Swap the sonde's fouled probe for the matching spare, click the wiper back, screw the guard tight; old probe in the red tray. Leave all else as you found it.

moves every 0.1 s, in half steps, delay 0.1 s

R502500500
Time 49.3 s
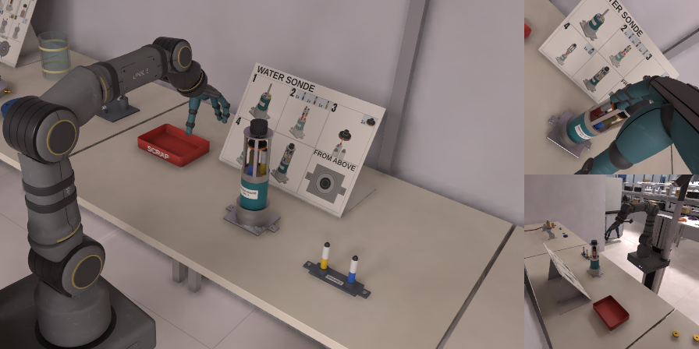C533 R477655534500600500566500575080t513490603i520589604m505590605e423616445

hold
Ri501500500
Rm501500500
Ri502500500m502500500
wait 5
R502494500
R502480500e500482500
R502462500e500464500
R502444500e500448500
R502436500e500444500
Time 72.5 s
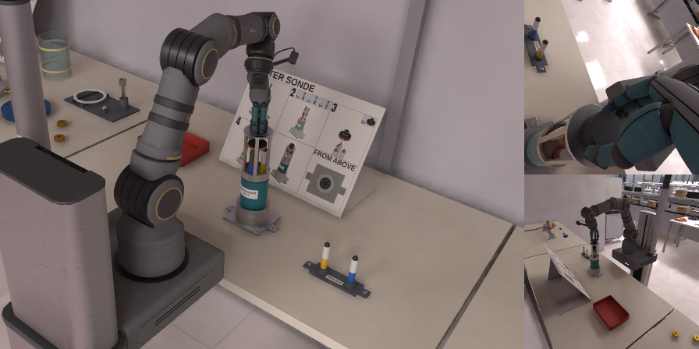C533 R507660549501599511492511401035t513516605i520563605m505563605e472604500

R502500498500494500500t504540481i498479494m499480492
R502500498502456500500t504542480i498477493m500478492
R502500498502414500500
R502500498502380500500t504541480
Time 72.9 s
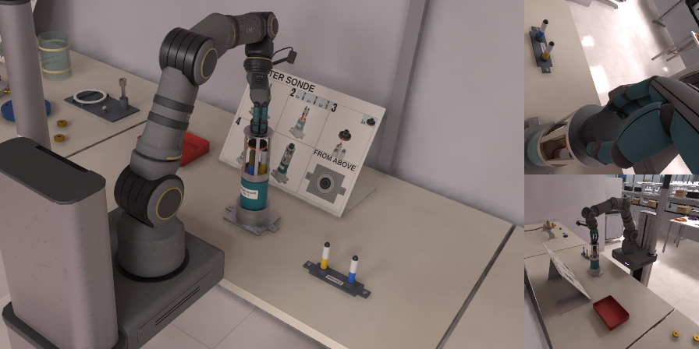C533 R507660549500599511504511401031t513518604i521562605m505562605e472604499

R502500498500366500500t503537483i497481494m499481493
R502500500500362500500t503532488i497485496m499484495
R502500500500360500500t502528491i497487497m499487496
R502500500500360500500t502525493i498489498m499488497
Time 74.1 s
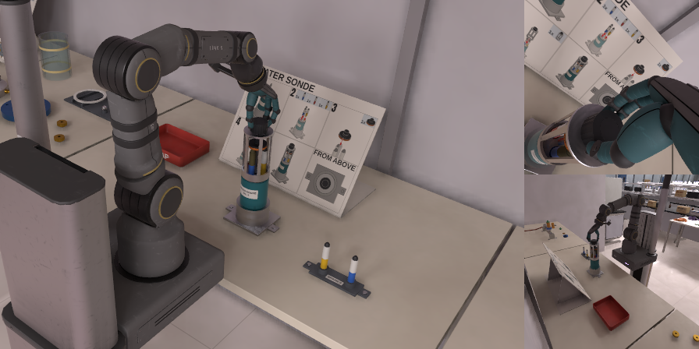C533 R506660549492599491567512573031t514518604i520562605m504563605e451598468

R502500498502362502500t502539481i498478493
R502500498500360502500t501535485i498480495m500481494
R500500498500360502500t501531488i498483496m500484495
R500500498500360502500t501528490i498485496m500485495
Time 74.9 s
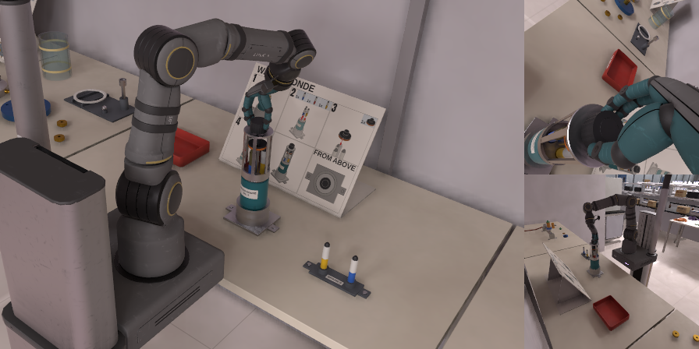C533 R507659549510599493425512565032t512518604i521562605m506563605e464598486

R502500498500362502500t502526492i498486497m499486496
R502500498498362500500t504536485i497481495m499481493
R502500498498368500500t504539483i497480494m499480493e513526557
R502500500498406500500
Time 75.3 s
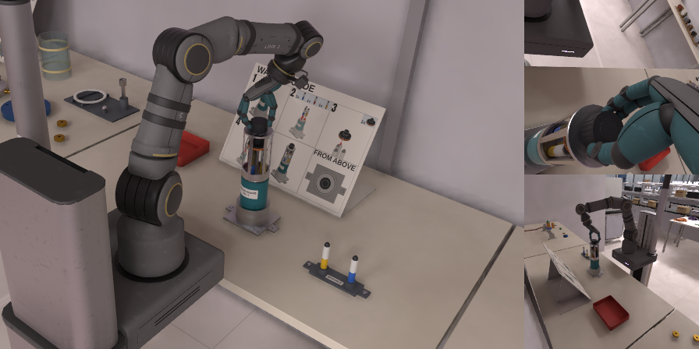C533 R507659549512599503402512482031t513518604i520561605m505562605e470604502

R500500500500448502500
R500500500500482500500t504538483m500481493
Rt503535486i498483495m500483494
Rt503532488i499484496m500485495
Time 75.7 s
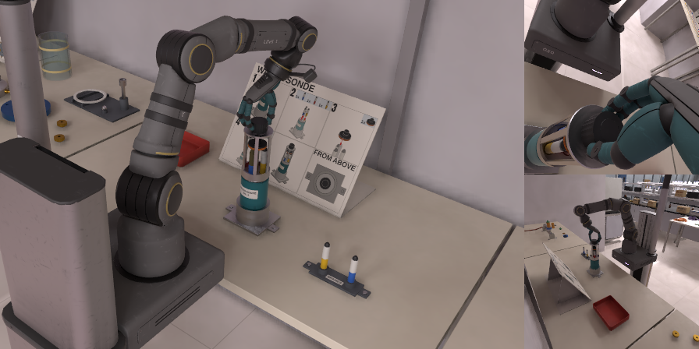C533 R507660549510599505409511460031t513517604i520561605m504562605e470605504

Rt502530489i499486496m500486495
Rt501516496i499493498m500493498
Rt500501500i499500500m500499500
Rt500499500i499501500m500501500
Rt500499500i500502500m500502500
R502500500500524500500t500499500i500502500m500502500
R502500500500566500500t500499500i500503500m500503500
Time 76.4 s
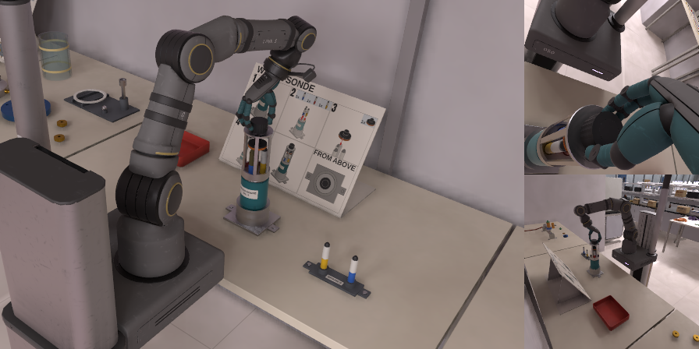C533 R507660549511599505409512460037t513514605i520563605m504564605e470605504

R502498500500606500500t500491499i500508500m500508500
R502498500500630500500t500493499m501507500
R500498502500636500500t500496500i500504500m501504500
R500498502502638502500i500499500m501499500
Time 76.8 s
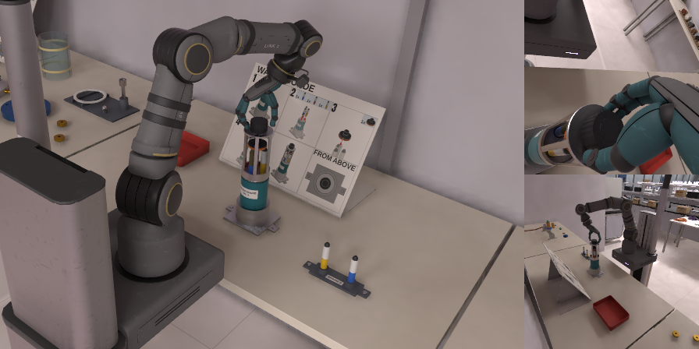C533 R507660549512599499401512507049t513508604i520570605m505570605e469603499

R502498502502638502500t500501500i500499500
R502498500502640502500t500501500
R502500500500640500500
R502500500500638500500
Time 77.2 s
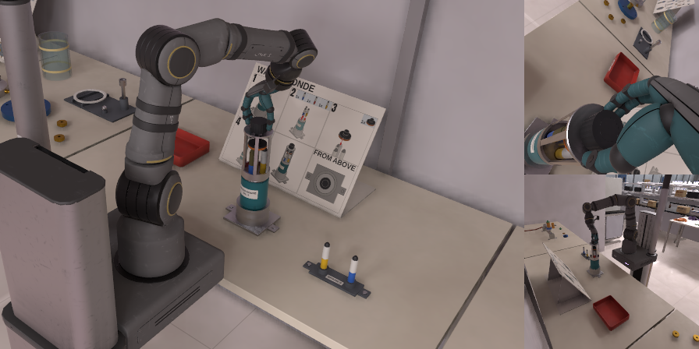C533 R507660549507599490444512582049t513508604i520570605m506570605e462598480

R502498502502638500500
R504498502502638500500
R504496502502638498500
R502498502502638498500
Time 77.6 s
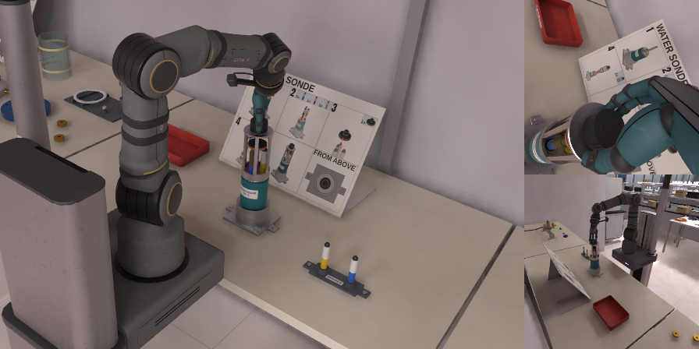C533 R506660549497599488520513597048t513509604i520570605m506570605e456598468

R502498502500638498500
R504498502500640498500
R504500500500640498500
R506500500500640498500
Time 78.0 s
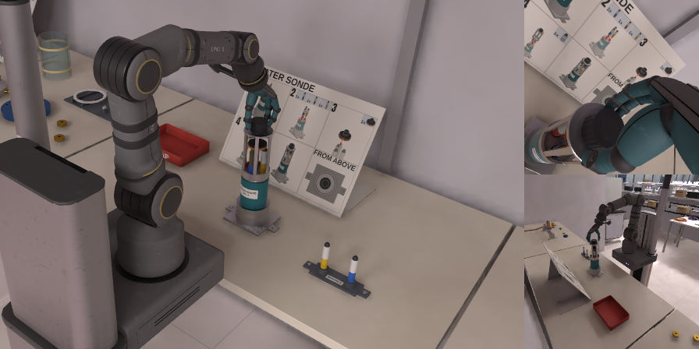C533 R506660549490599492577513562048t513509604i520570605m506570605e452598468

R504500500500640498500
R504498500500640498500
R504500498500640498500
R502500498498640500500
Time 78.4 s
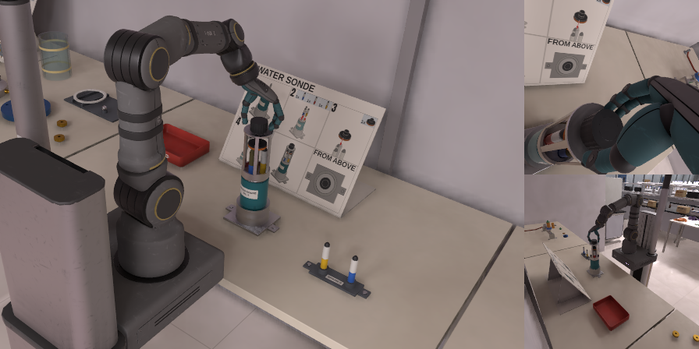C533 R506659549488599502598512487048t513509604i520570605m506570605e455597478

R502500498498640500500
R500500498498640500500
R500500498498640500500
R500500498498638500500
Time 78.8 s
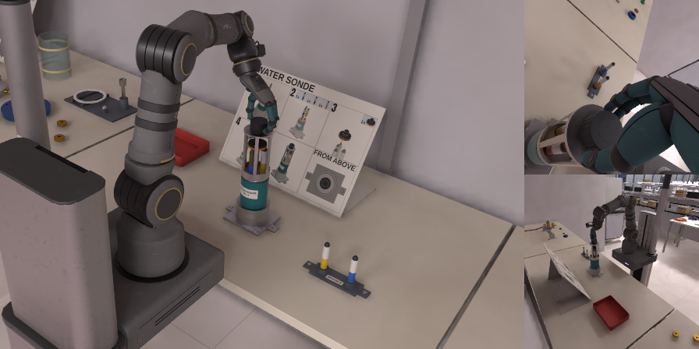C533 R507659549494599511551512415048t513509604i520570605m506570605e467601494

R500500500498614500500
R502500500498572500500
hold
hold
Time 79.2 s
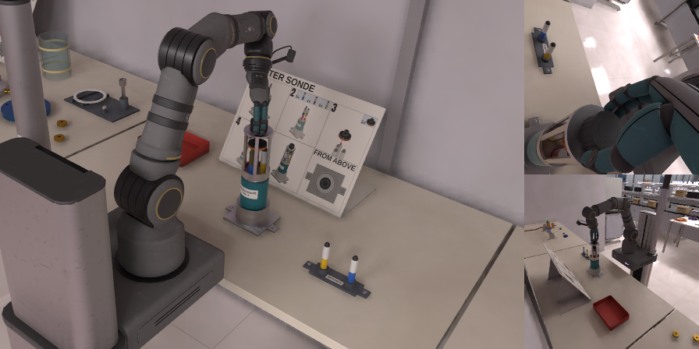C533 R507659549501599511496511401048t513509604i520570605m506570605e472603499

R500500498
hold
hold
Rt500503500i500497500m500497500
Rt500509500i500491500m500492500
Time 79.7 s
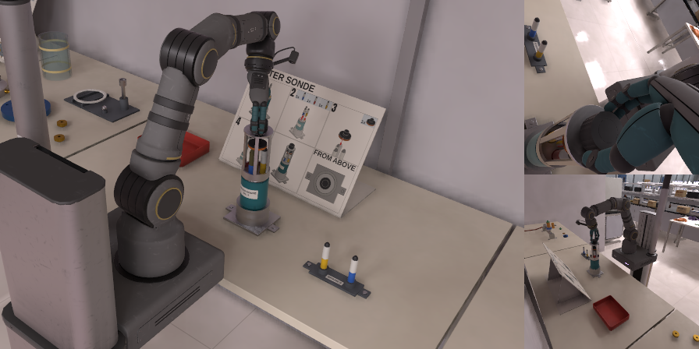C533 R507659549501599511492511401047t513509604i520569605m506569605e472604500

Rt500506500i500494500m500494500
Rt500512499i500495500m500495499
Rt502526494i499489498m499490497
Rt504539484i498482495m499482493
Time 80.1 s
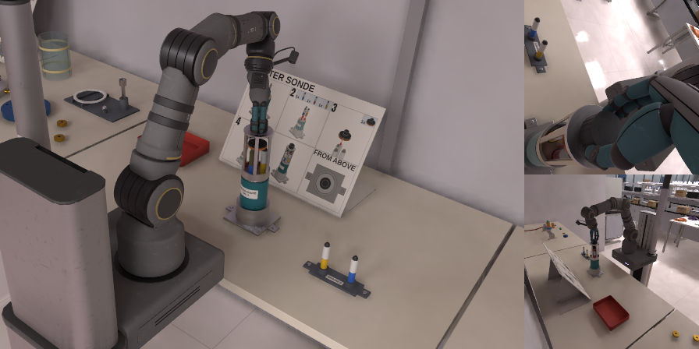C533 R507659549501599511492511401034t513516604i520562605m505563605e472604500

R502500498500494502500t504541482i498480494m499481493
R502500498502456502500t504542480i498477493m500478492
R502500498502414502500
R502500498502382500500i497478493
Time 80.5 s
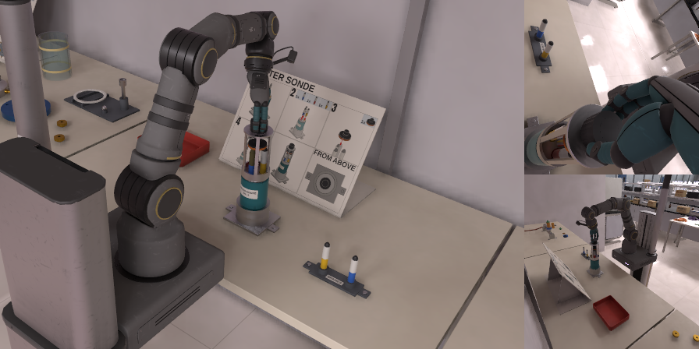C533 R507659549498599512512512401031t513517605i521561605m506562605e471603498

R502500500500368500500t504539482i497481494m498480492
R502500500500364498500t503534487i497484496m498484495
R502500500500364500500t503529490i498487497m499486496
R500500500500364500500t502526492i498488498m500488497
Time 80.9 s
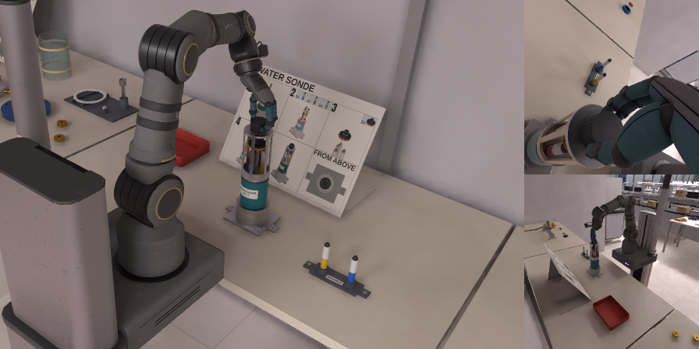C533 R507659549491599507577512437032t514517605i520561605m505562605e462599488

R500500500500364500500t501523493i498489498m500489497
R500500500500362500500t500521494i498489498m500490497
R500500500500362500500t499520494
R500500500502364500500t500526492i499486497m500487496
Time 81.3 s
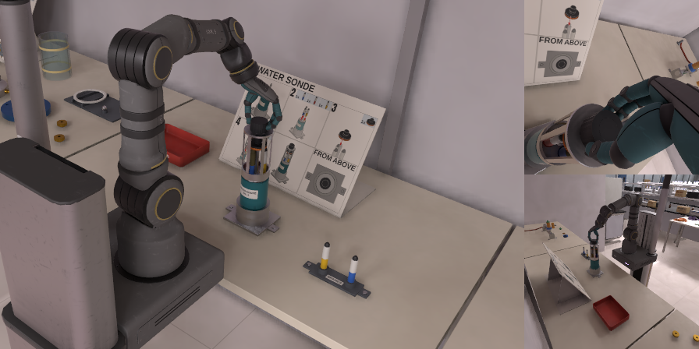C533 R506659549488599499599512500032t514517604i520562605m505562605e455597478

R500500500502364500500t501533487i498482495m499483494
R500500500502364500500t502537484i498479494m499480493
R500500500502364500500t502538483
R500500498502364500500m500480492
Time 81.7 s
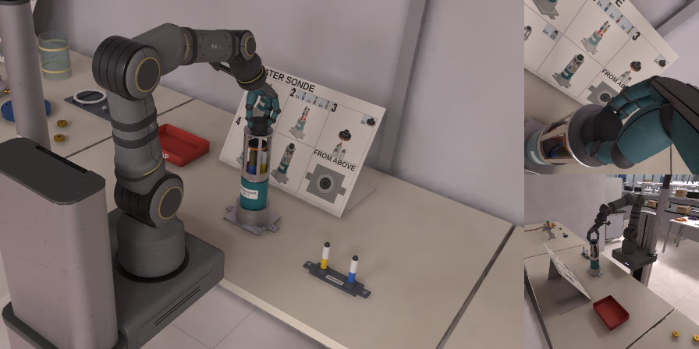C533 R506659549493599490563512577031t514518604i521562605m504562605e452598467

R500500498500364502500t502536484
R500498498500364502500t501534486i497481494m500481493
R500498498500364502500t501530489i497483495m500484495
R500496498500362502500t501527491i498484496m500485496
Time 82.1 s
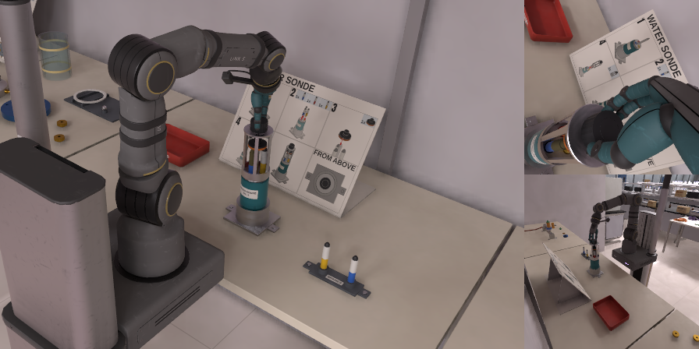C533 R506659549502599488491512599032t513518604i520562605m505563605e459598472

R502496500502370502500t501526492i499486497m501486496
R502496502502406502500t501524493i499487497m501487496
Rt501523493i498488497
R502496500500482500500m499488496
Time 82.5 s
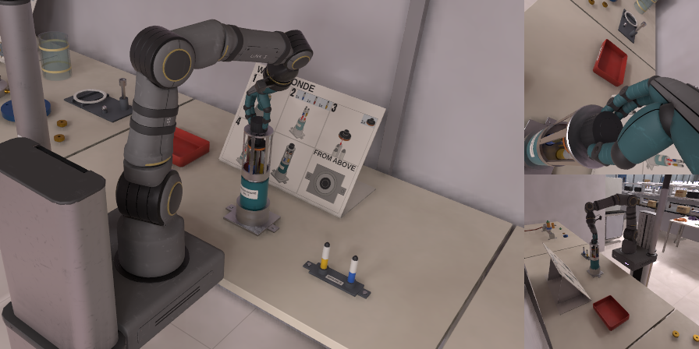C533 R506659549507599491439511578032t512517604i521561605m506563605e463598482

Rt502526492i498487497m499486496
Rt503532488i498484496m499483494
Rt504534486i498482495m499482493
R502488498
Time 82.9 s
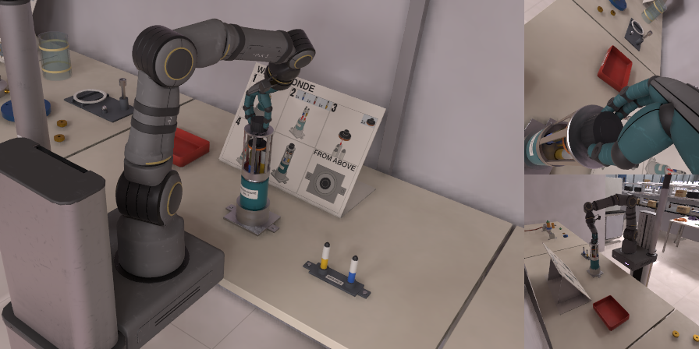C533 R506659549508599492436511576032t512518604i520561605m505563605e464598484

R502472498
R502444498500500500500
R500414500t504532488i498483495
R500386500502500502500t504530489i498484495m500484494
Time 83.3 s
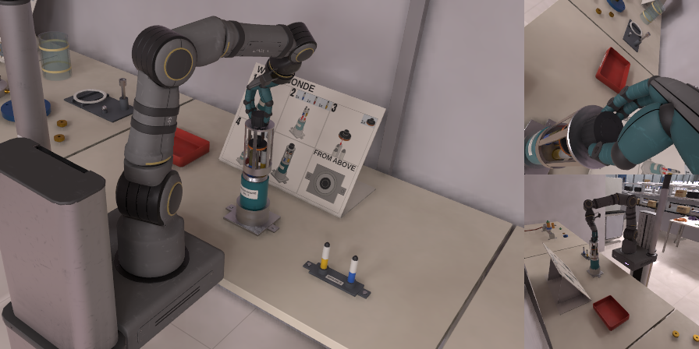C533 R507651549508599492436511576031t512518604i520561605m504563605e463598484

R500366500t504528490i498485496m501484495
R479378511502506502500t503527491i498486496m501485495
R442414529500512502500t503526492i498487497m500486496
R409466545500518502500
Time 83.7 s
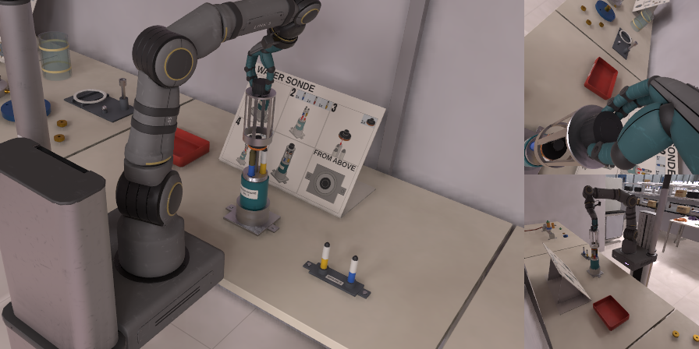C533 R503632550507599492438510578032t512517604i520561605m506562605e463598483

R393514552500522500500t503525492m499487496
R397556550502524500500
R407586545502524500500t503530490i498485496m500484494
R424608538502524500500t503533487i498482495m500482493
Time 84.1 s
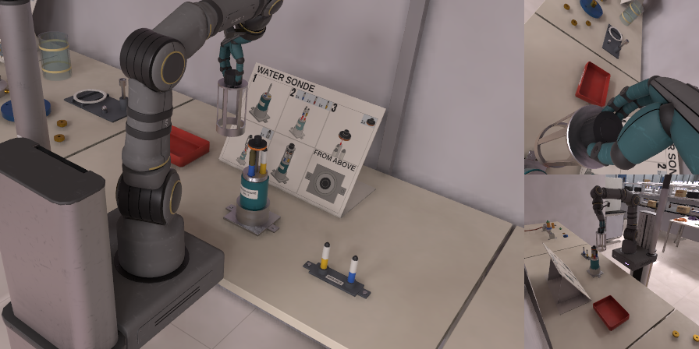C533 R486638559506599492449510585032t513517604i520562605m505562605e460597476

R438622531500524500500t504535486
R453630523500524500500
R465634518500524500500
R473638512502524500500t504534487
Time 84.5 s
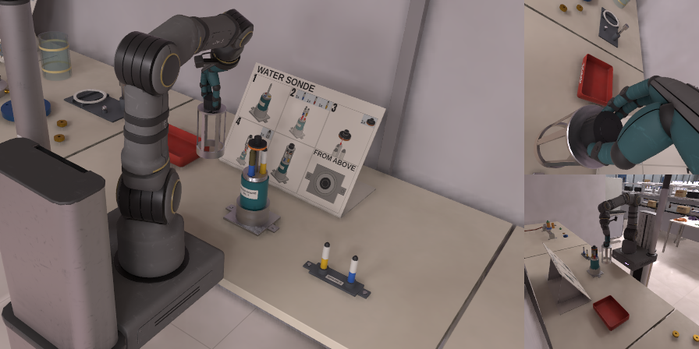C533 R477656563504599491459510591032t513518604i520562605m506562605e459597473

R481640509502524500500
R488638505500522500500t503532488i498483495m499483494
R496630502500522500500t503530489i498484495m499484494
R500610500500518500500t503528490i498485496m499485494
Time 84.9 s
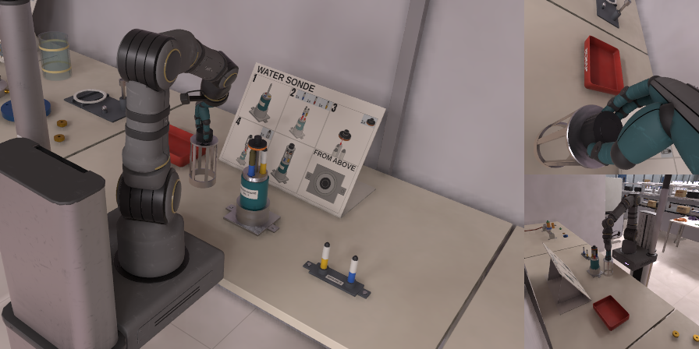C533 R474679565503600491472510595032t513518604i520561605m505562605e459597477

R502580498t503527491i498486496m500485495
R504550496t503530490i498485496
Rt503531489i498484496m500484495
Rm499484494
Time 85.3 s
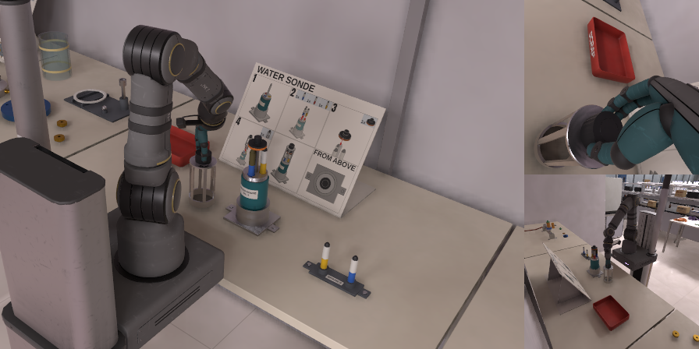C533 R474693565502600491478510597032t513517604i520561605m506562605e459598485

hold
R502500500
hold
R502502500t502524493i499488497m500488496
Rt501508498i500496499m500496499
Rt500499500i500501500m500501500
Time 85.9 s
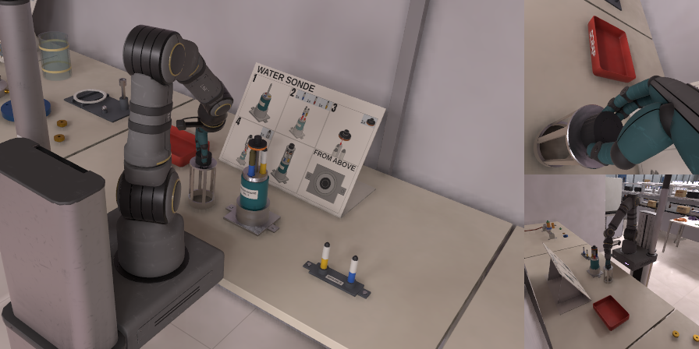C533 R474693565502600491478509597033t513517604i520562605m505562605e459598485

Rt500499500i500501500m500501500
Rt500499500i499502500m500502500
R502500500500498500500t500499500i499502500m500502500
R502496500t500494500i500506500m500506500
R504472498500502500500i500506500m500504500
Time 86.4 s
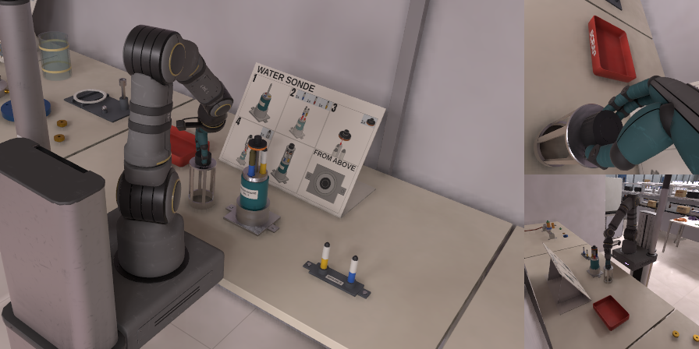C533 R474693564502600491477510597038t513514604i519565605m505565605e460598485

R510442495500508500500t500496500i501504500m501501500
R535416484504522500500t499500500i501499500
R564406470506536500500t500501500
R589404457508546500500i500498500e491502415
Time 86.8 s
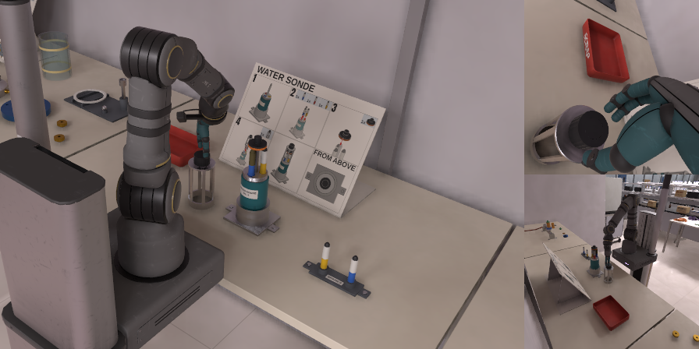C533 R475686564502600491481509598046t513510604i520569605m505568605e459597479

R601410450508550500500t500501500
R607416446508552500500
R609424446508552498500
R601444450506548498500
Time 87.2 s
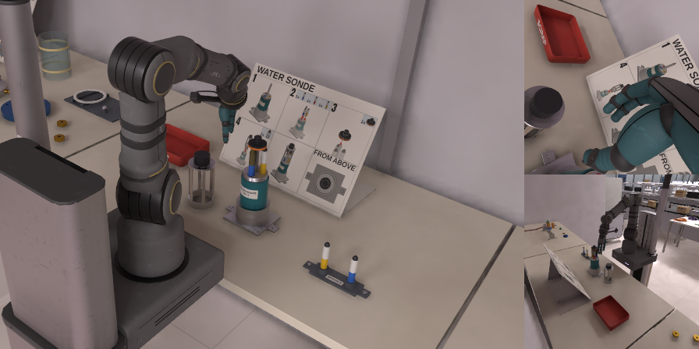C533 R490671556500600496508504600044t513511604i520568605m506567605e457598466

R587466457504540498500
R558486473502526498500
R531496488
hold
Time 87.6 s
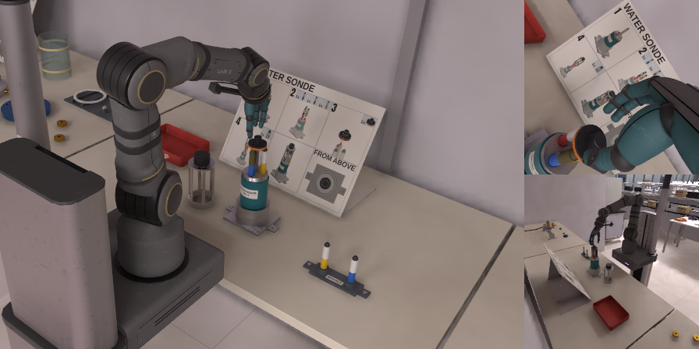C533 R506663549500600500533500594044t513511604i520568605m506567605e454599462

R504500500
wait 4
R502500502
hold
hold
R502512500t500506500i500494500m500494500
R502526500t500511500i500489500m500489500
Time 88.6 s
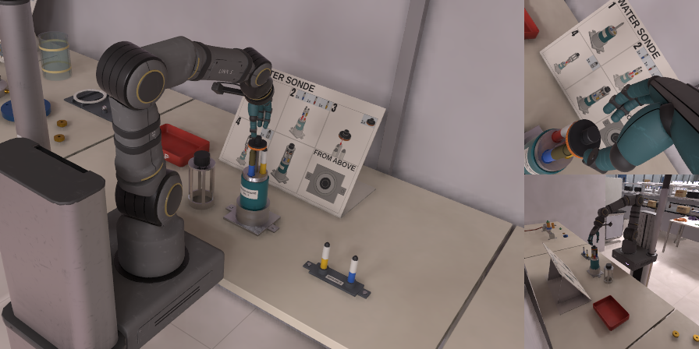C533 R506663549500600500534500594044t513511604i520567605m506567605e454599463

R502534500t500512500i500488500m500488500
R502534500t500511500i500488500m500488500
R502522500t500510500m500495500
R502512500t500503500i500495500m500494500
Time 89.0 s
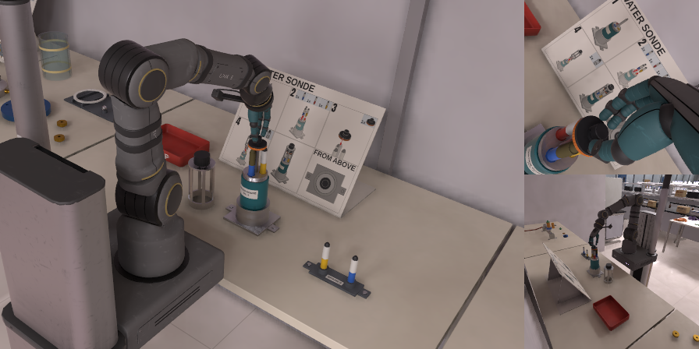C533 R507668549500600500534500594016t513524605i520553606m506553606e455598464

R502506500t500504500i499500500m500499500
Rt501508497i499495498m499495498
Rt502518493i498490496m499491495
Rt503525489i498486495m499487494
